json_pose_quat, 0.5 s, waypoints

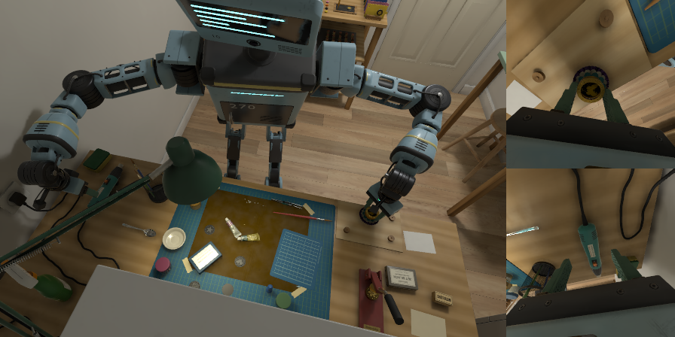R 428 -575 883, -27 5 -96, -19 -98 1, 74. L 391 457 812, 0 0 -100, -84 -55 0, 48. Base. Camera 880 13 1760, -56 -1 -83, -6 100 3
{"right": {"position": [0.428, -0.575, 0.883], "rotation": [0.011, -0.986, 0.096, 0.138], "gripper": 0.074}, "left": {"position": [0.391, 0.457, 0.812], "rotation": [0.001, 0.880, -0.476, 0.001], "gripper": 0.048}, "base": [0.000, 0.000, 0.000]}

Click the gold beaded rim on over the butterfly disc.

{"left": {"position": [0.391, 0.458, 0.804], "rotation": [0.001, 0.879, -0.476, 0.001], "gripper": 0.038}}
